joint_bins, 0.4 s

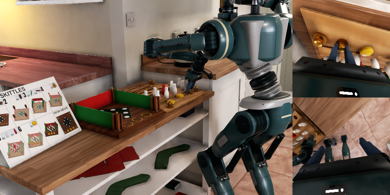R joints 120 41 -93 109 -63 98 -111, 389 -150 1048, 0 0 -100, 0 -100 0, 110. L joints 80 35 -108 127 -131 88 -59, 372 131 760, 35 15 -93, -39 92 1, 22. Torso joints 308. Base. Camera -1144 1167 1295, 85 -43 -30, -46 -89 -4

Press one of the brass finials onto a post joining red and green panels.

128 128 128 127 128 129 128 255 141 133 133 137 144 134 130 26 127 128 128 128
